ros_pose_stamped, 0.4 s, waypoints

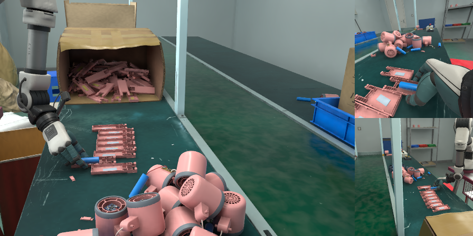R 634 -4 14, 61 -1 -79, -1 -100 0, 26, tips 16 17 124, 15 72 125, 7 43 68, -10 40 61. Camera 685 -912 457, 22 92 -33, 97 -23 3
pose: {position: {x: 0.6337, y: -0.0037, z: 0.0141}, orientation: {x: 0.946, y: -0.002, z: 0.325, w: 0.003}}
gripper: {position: 0.0259}
thumb: {thumb_x: 0.0155, thumb_y: 0.0171, thumb_z: 0.1240}
index: {index_x: 0.0146, index_y: 0.0724, index_z: 0.1251}
middle: {middle_x: 0.0065, middle_y: 0.0434, middle_z: 0.0684}
ring: {ring_x: -0.0099, ring_y: 0.0403, ring_z: 0.0606}

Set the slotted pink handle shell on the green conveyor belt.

pose: {position: {x: 0.6482, y: -0.0028, z: 0.0455}, orientation: {x: 0.946, y: 0.000, z: 0.325, w: 0.002}}
gripper: {position: 0.0104}
thumb: {thumb_x: 0.0158, thumb_y: 0.0278, thumb_z: 0.1230}
index: {index_x: 0.0162, index_y: 0.0628, index_z: 0.1236}
middle: {middle_x: 0.0065, middle_y: 0.0440, middle_z: 0.0644}
ring: {ring_x: -0.0099, ring_y: 0.0418, ring_z: 0.0580}
